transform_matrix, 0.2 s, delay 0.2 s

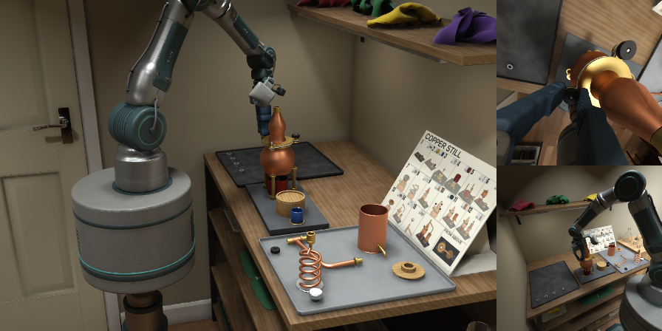R 471 223 230, 0 -18 -98, 0 -98 18, 25. Base. Camera -52 -1567 825, 23 90 -36, 97 -26 -2
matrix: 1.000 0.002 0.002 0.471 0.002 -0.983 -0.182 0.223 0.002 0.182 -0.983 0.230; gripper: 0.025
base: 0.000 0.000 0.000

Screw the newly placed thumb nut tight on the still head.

matrix: 0.986 -0.161 -0.034 0.467 -0.165 -0.973 -0.163 0.223 -0.007 0.166 -0.986 0.229; gripper: 0.014
